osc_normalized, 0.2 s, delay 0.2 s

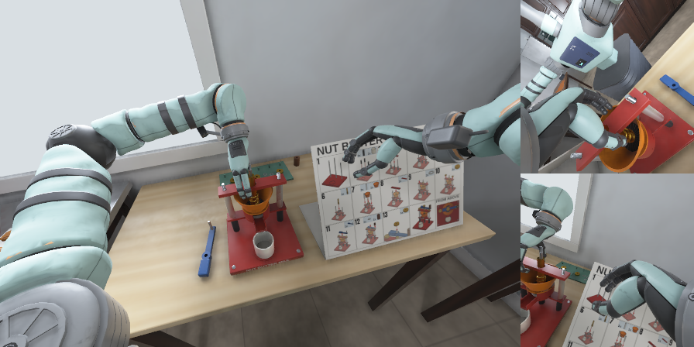R 490 23 1109, -11 49 -86, 85 49 18, 26, tips 13 20 105, 20 59 105, 6 59 105. L 424 248 1031, 4 -6 -100, 76 65 0, 48, tips 12 -7 105, 20 -68 105, 6 -68 105. Base. Head 28 29. Camera 175 43 1323, 66 41 -63, 46 -88 -9

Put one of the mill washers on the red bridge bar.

[0.000, 0.000, 0.000, 0.000, 0.000, 0.000, 0.35, 0.000, 0.000, 0.000, 0.000, 0.000, 0.000, 0.000, 0.000, 0.000, 0.003, 0.003, 0.096, 0.000, 0.000, 0.000, -0.20, 0.000, 0.000, 0.000, 0.000, 0.000, 0.000, 0.000, 0.000, 0.000, 0.000, 0.000, 0.000, 0.000, 0.000]
